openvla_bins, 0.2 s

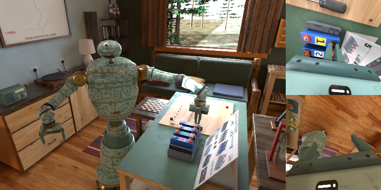R -564 290 1213, -1 87 49, -97 12 -23, 110. L 342 167 1198, 0 91 41, 90 18 -41, 9. Base. Camera 802, -2 -91 -41

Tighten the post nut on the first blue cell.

128 128 128 128 128 128 255 128 128 128 131 203 162 0 128 128 128
